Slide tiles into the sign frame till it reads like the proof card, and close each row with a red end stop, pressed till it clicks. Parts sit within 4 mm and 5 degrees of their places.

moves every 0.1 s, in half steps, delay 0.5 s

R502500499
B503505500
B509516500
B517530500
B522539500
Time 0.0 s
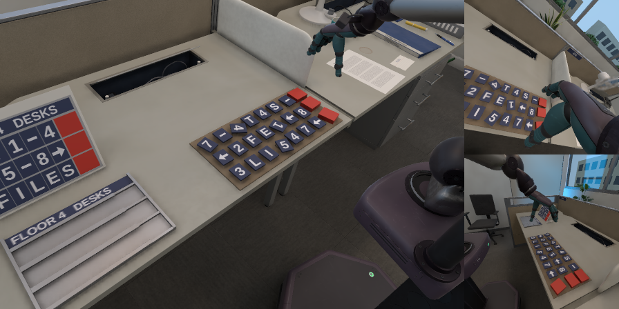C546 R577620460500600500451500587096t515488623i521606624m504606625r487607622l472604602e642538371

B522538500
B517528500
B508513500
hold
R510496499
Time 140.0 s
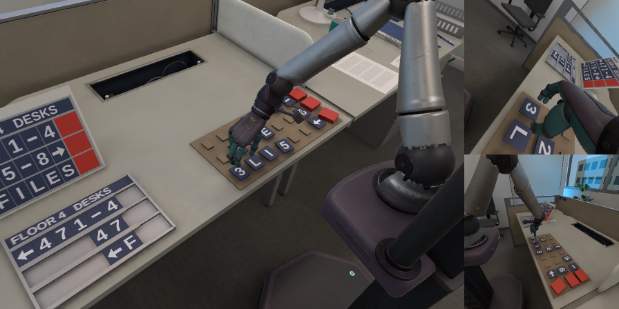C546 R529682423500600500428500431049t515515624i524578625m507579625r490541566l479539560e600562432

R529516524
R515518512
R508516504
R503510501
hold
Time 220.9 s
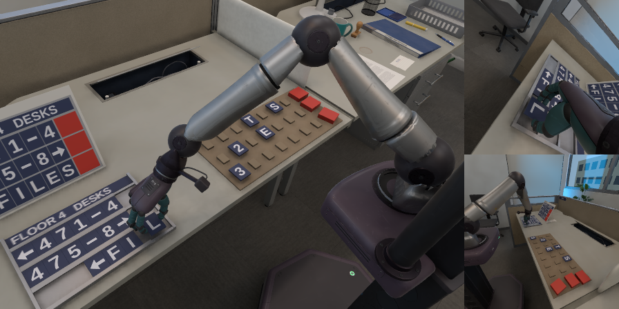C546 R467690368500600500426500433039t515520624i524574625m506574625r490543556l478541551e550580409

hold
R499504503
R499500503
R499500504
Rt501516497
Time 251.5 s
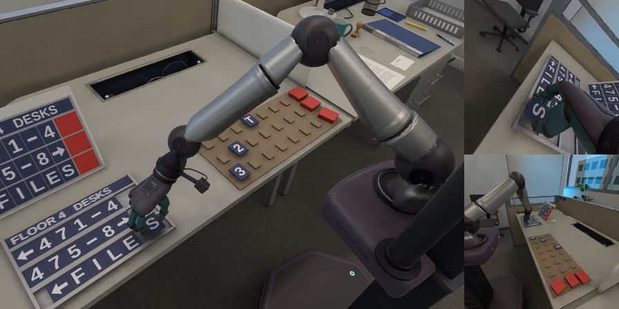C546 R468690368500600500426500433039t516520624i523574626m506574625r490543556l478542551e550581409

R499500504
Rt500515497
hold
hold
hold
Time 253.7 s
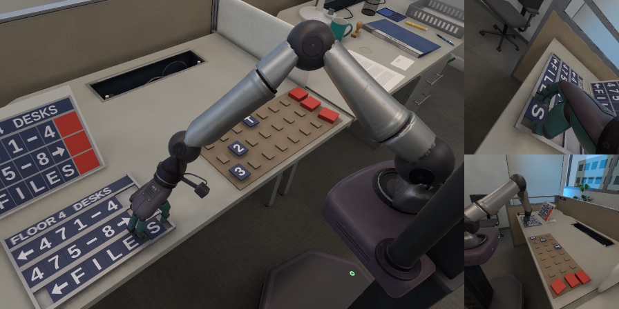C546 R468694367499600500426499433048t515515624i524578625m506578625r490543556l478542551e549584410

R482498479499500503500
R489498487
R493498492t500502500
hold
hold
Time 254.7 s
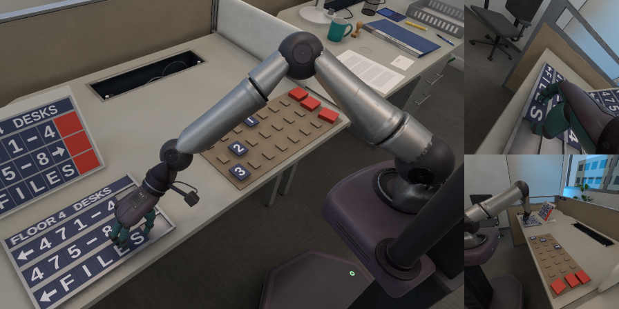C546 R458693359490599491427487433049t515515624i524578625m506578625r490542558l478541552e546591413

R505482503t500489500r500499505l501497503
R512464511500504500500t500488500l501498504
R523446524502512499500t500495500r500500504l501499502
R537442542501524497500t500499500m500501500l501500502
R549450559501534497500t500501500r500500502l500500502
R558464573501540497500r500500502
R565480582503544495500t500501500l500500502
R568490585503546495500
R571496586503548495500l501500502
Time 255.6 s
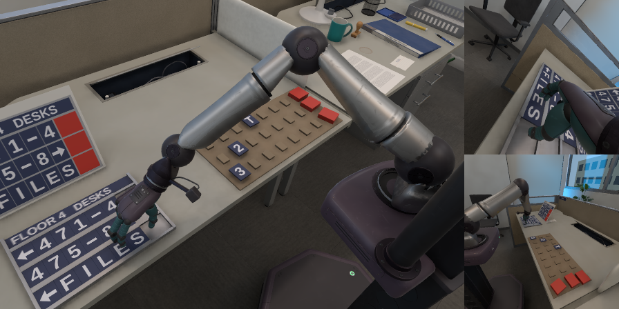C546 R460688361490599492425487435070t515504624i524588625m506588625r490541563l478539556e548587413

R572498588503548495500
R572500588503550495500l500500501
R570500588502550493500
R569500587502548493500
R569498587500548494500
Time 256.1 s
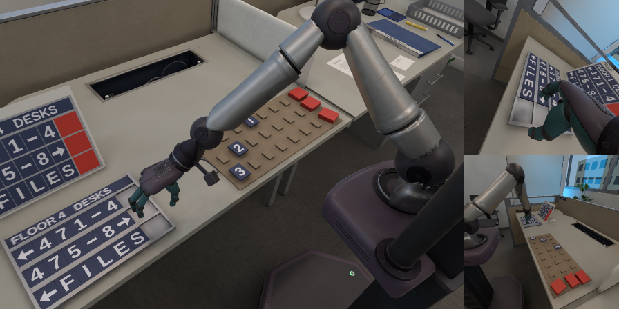C546 R471681376491599495410490458069t515505624i524588625m506588625r490541566l479539558e560572414

R569498587501548496500
R570498588501548496500e531472485
R570498588501548496500e528474482
R571498586500548494500e523476482
R571500586500548494500e518478479
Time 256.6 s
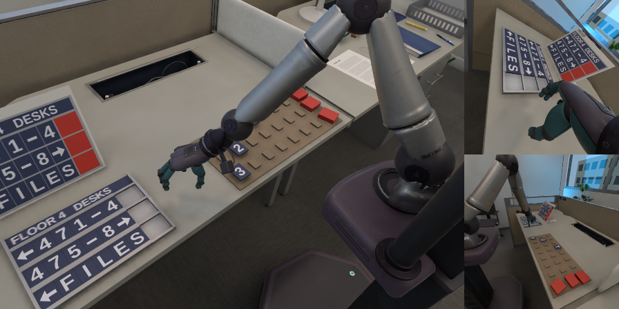C546 R486682395494600499400494493069t515505624i524588625m506588625r490541566l479539560e569562412

R572500588498548494500
R570500588499548496500
R570498588499548498500
R569498587499548498500
R572498588501548497500
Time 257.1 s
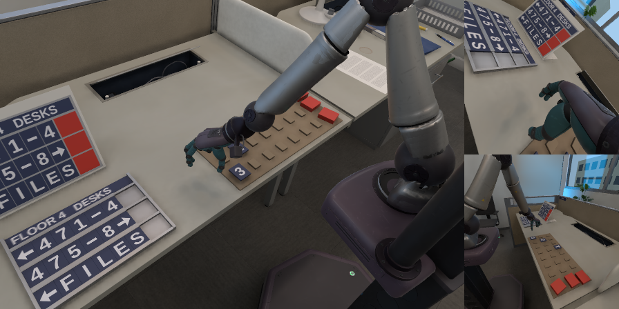C546 R500681413497600500404497528069t515505624i524588625m506588625r490541566l479539560e576556409

R572498588502550499500
R572500588502550499500
R572500588500548500500
R572500588500548500500
R571498586500548500500
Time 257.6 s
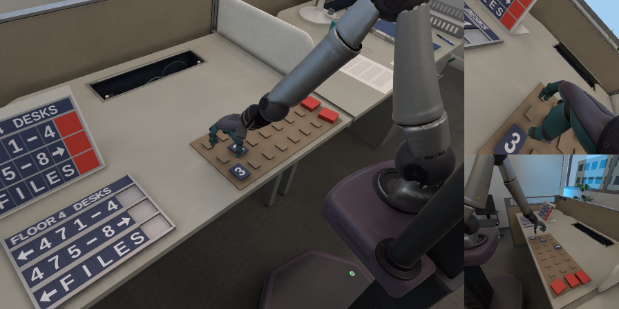C546 R515682432499600499420500560069t515505624i524588625m506588625r490541566l479539560e580553407

R571498586502548499500e487508500
R571500586502548499500e484510501
R572500588502548499500e479514505
R570500588500548500500e478516510
R569498587500548500500e485516520
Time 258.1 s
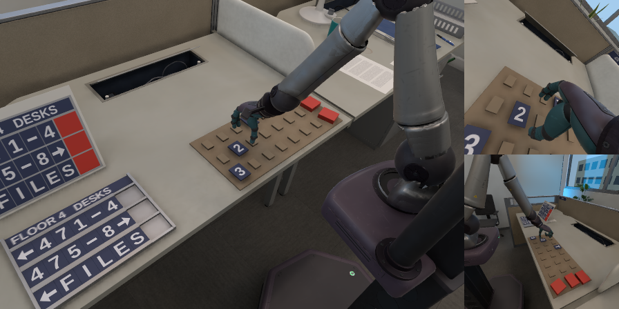C546 R529682451500600499446500584069t515505624i524588625m506588625r490541566l479539560e581552406

R570498588500550500500
R572498588499550498500
R572500588499550498500
R571500586500548500500
R571498586502548499500
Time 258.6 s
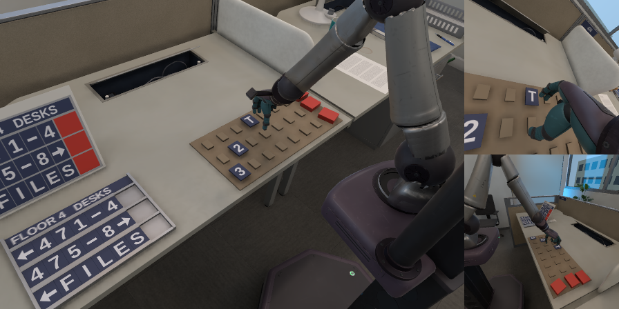C546 R544682470499600500479500598069t515505624i524588625m506588625r490541566l479539560e577554406

R571498586502548499500
R569498587500548500500
R571500586500548500500
R571500586500548500500e517538556
R568498585500548500500e513542552
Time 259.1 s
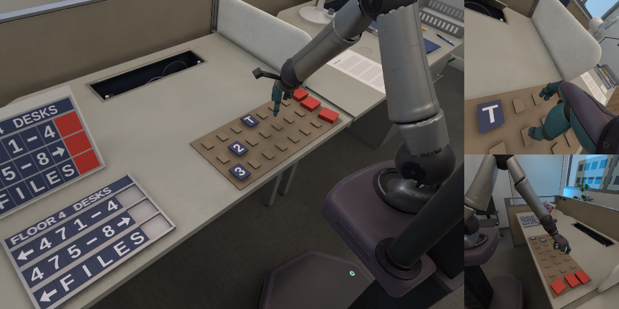C546 R558682489500600499515501599069t515505624i524588625m506588625r490541566l479539560e580558416

R565498582500546500500
R558500573500540500500
R550504561502534499500
R536508545502526499500
R525510530502518499500
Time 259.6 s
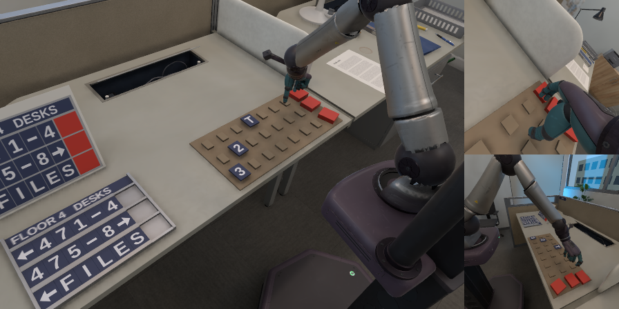C546 R573682507500600500548500588069t515505624i524588625m506588625r490541566l479539560e585564428

R516512516
R509514508500504500500
R504512501
hold
hold
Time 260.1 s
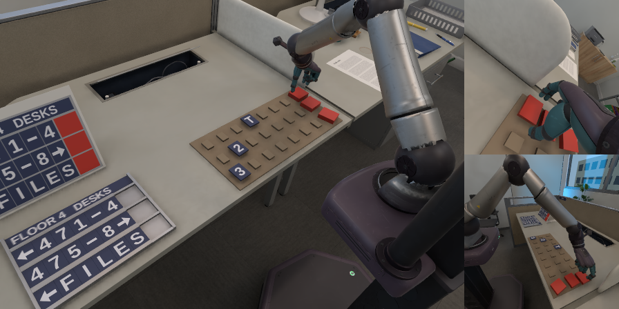C546 R584682522500600500571500570069t515505624i524588625m506588625r490541566l479539560e588572438

hold
hold
hold
R500500500
R499500498
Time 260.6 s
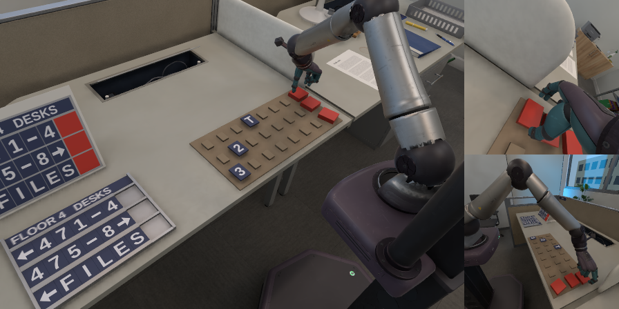C546 R586685525500600500574500567069t515505624i524588625m506588625r490541566l479539560e588575440

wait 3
R497512499500498500500
R495524497500496500500
R495532497
R497528499
R501520497
R501514497
hold
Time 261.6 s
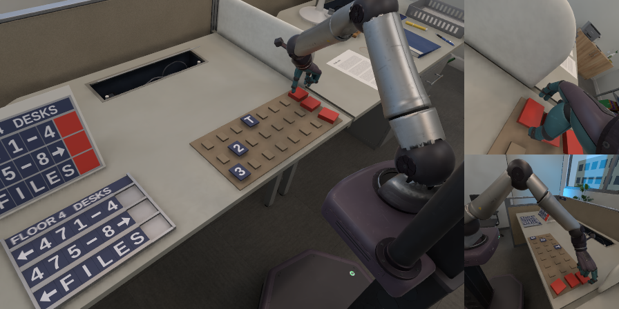C546 R586686524500600500574500568069t515505624i524588625m506588625r490541566l479539560e588575440

hold
hold
Rt500505500i500495500m500495500
R502500499
Rt500505500i500495500m500495500
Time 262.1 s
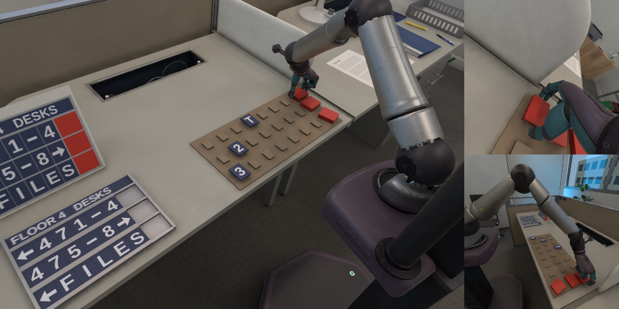C546 R585691524500600500573500569069t515505624i524588625m506588625r490541566l479539560e587579442

Rt500504500i500495500m500495500
R502498499t500509500l500500499
Rt502528496i499487499m500488497r500500497l500500498
Rt503545489i498480497m499480495l501500497
Rt504544487i498479496m499479494
Rt503541489i498478496r500500497l501501497
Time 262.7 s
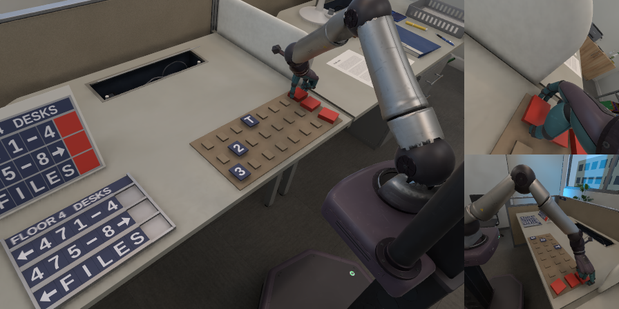C546 R585692524500600500573500569060t515508624i524583625m506583625r490541566l479539560e587579442

R502498499t503535492i499481498m500482496
R502496499t502528495i499485498m500485497r500500497l501501498
R502486499t501521497i500489499m500489498r500500497l500500498
R499474496500498500500t500515498i500491499m500491498l500500498e499484490
R486456484500490500500t500512499i500493500m500493499r500501497l500500498e498466475
R467444465500478500500t500509500i500495500m500495500l500501498
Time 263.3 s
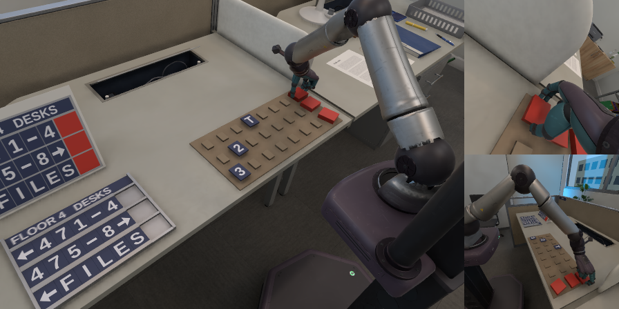C546 R585692524500600500573500569056t515512624i523583625m506583625r490541562l479539556e587579442

R443446443500462500500t500512499i499494500m500494499
R424456424500450500500t501519498i499491499m499491498r499501499
R409474412500440500500t502528495i499487498m499487497l500501500
R403486406500436500500t502531495i499485498m499486497r499501499l500501499e478452436
R402496402501434502500t502530495r500501499e475462437
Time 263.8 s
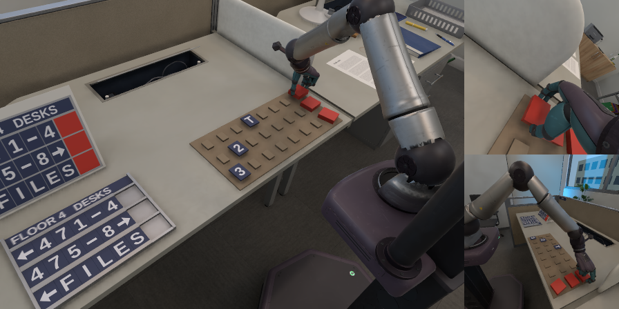C546 R584687523500600500571500571058t515510624i524582625m507583625r491541558l479540553e587576441

R401498400501434502500t502527496i499487499e473468439
R401500398498434501500t501525496i499488499m500488498e475472443
R399498401498434501500t501524497i499489499m500489498e475476445
R399498401498434501500t501522497e474482448
R399498401501434502500i499490499m500490498e471486446
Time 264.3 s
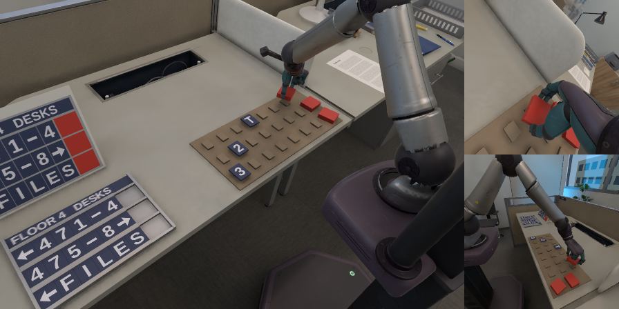C546 R567680507500600500538500592057t515510624i524582625m506582625r490542557l478542551e585564428

R401498400501434502500t501521497e470488447
R402500402500434500500e475492456
R402500402498434501500e496492480
R402500402498434501500t501522497
R402498402498434501500
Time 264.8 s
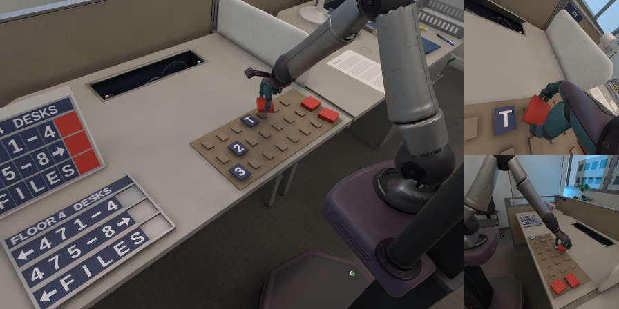C546 R545680486500600500491500600057t515510624i524582625m506582625r490543556l478542551e579558415

R402496402501432502500
R400496403501432502500
R400496403501434502500
R400496403499434503500
R399496401498434501500
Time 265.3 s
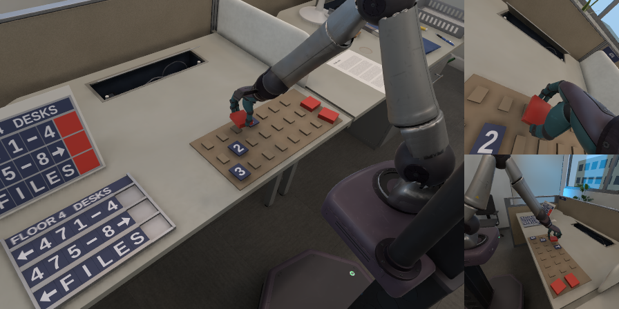C546 R524680465500600500445500584057t515510624i523582625m506582625r490543556l478542551e576556408

R400498403498434501500
R400496403501434502500
R400498403501434502500
R402496402501434502500e449536492
R401498400498432501500e440540484
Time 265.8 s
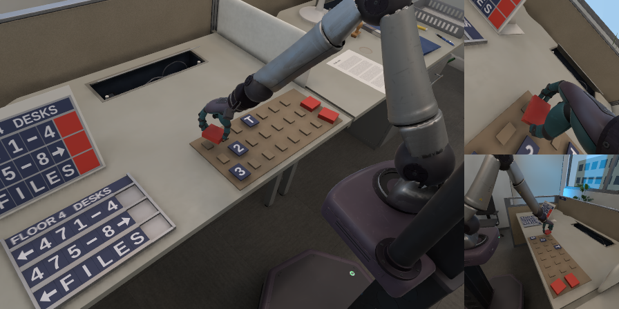C546 R502680444500600500412500548057t515510624i523582625m506582625r490543556l478542551e576557411

R401498400498434501500
R400498403498434501500
R401498405499434503500
R406498407499436503500
R411500412499440503500
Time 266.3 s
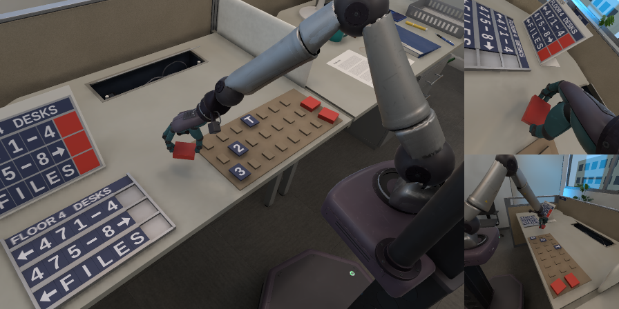C546 R481680424500600500400500501057t515510624i523582625m506582625r490543556l478542551e567563410

R426506424501450502500
R440512440501460502500
R461522458500472500500
R476528472498482501500
R489528485
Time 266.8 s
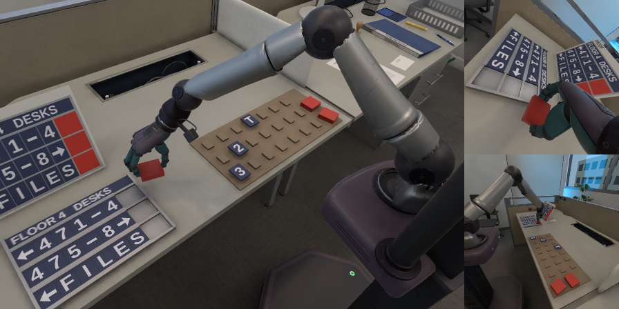C546 R459680403500600500411500454057t515510624i523582625m506582625r490543556l478542551e553574406

R496520493
R499510498501500502500
R502504499
hold
hold
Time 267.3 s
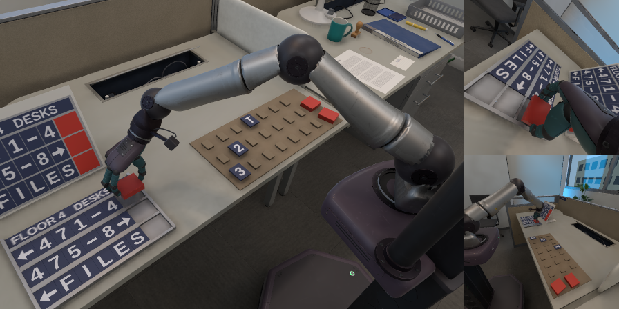C546 R448685393500600500426500433057t515510624i523582625m506582625r490543556l478542551e543588403

hold
hold
hold
hold
R504496501
hold
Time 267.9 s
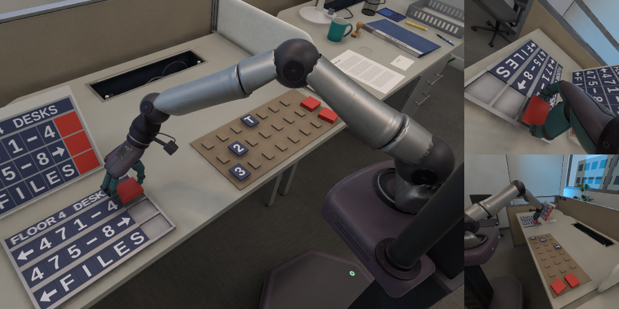C546 R448687392500600500426500433057t515510624i523582625m506582625r490543556l478542551e542591403

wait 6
R505508496504500494500
R506516494508500491500
R506520492508500491500
R503514495506500494500
R501508497
R497504499
R496500501
